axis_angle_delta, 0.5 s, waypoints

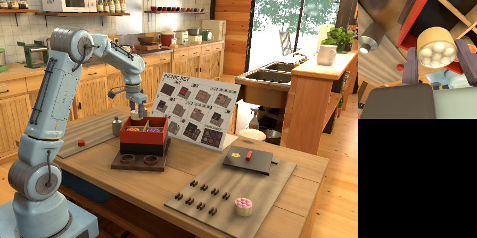R 540 51 155, 0 1 -100, -25 -97 -1, 49. Base. Camera -310 -752 563, 78 52 -36, 56 -83 2

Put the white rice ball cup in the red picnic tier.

position: 0.1 0.0 -4.6; rotation: -0.18 -0.98 -0.03 0.5; gripper: 4.7
base: 0.0 0.0 0.0
